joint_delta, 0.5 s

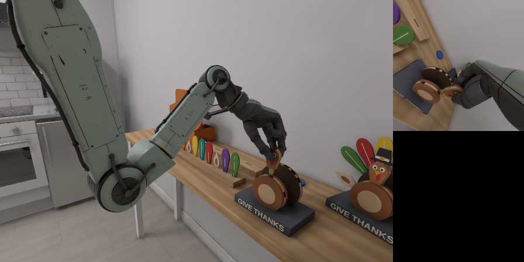R joints 8 5 127 -30 -90 -19, 529 -190 196, -10 -56 -82, 98 -21 2, 11, tips 20 42 149, 31 72 149, 9 72 150, -13 52 68. Torso joints 733. Base. Camera -39 -408 429, 71 64 -28, 67 -74 0

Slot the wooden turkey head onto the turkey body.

R501485500505525492489t500510497i499496499m499494498r500500500 B500500500
